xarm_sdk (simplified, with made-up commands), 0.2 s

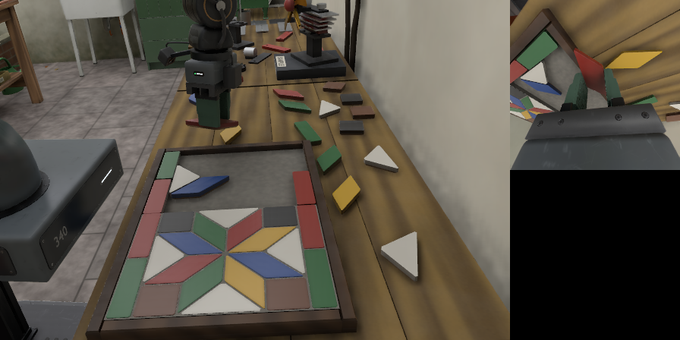R 375 188 60, -5 -7 -100, 26 96 -8, 30. Camera 541 -528 365, -12 86 -50, 99 10 -6
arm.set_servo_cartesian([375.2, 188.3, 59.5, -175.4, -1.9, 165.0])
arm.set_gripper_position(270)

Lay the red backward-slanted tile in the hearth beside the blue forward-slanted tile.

arm.set_servo_cartesian([376.2, 141.2, 59.5, -174.1, -1.4, 155.9])
arm.set_gripper_position(217)
